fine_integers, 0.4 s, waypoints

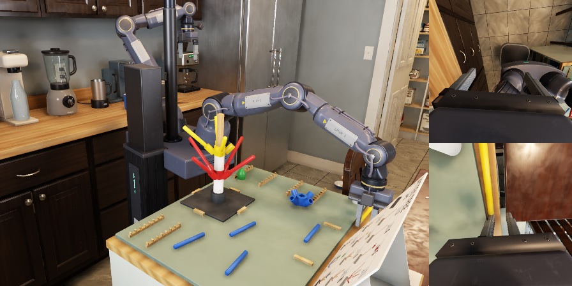R 97 -818 15, -6 -1 -100, 19 -98 0, 26. L 250 250 408, 0 0 -100, 0 -100 0, 110. Base. Camera -842 -1180 580, 63 70 -33, 75 -66 2
9750,-81787,1536,31206,3070,-876,2579,24988,24952,40756,-31399,-1,19,11000,0,0,0

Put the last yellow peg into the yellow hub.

10334,-81624,1524,31208,3073,-864,2580,24965,24942,40763,-31407,-2,23,11000,21,-12,0
